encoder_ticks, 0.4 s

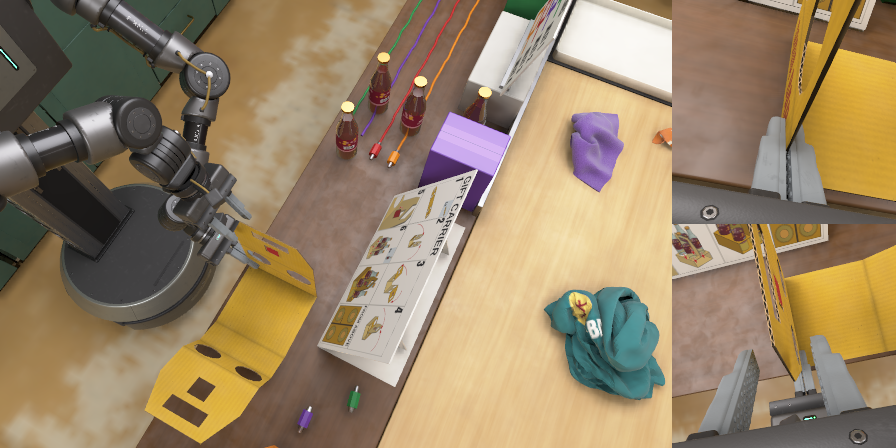R joints 113 -7 -118 82 -62 -3 1, 634 19 262, 50 0 -87, -1 -100 0, 40. L joints 55 10 -103 83 24 -72 -100, 631 17 34, 86 -1 -50, -1 -100 0, 1. Torso joints 778. Base. Camera 966 -214 1125, -18 34 -92, 89 45 -1
3335,1965,701,2981,1341,2012,2054,40,2672,2163,872,2988,2322,1228,908,1,778,0,0,2048

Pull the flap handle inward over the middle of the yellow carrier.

3295,1958,679,2937,1368,1993,2025,40,2673,2162,871,2987,2322,1227,908,0,778,0,0,2048
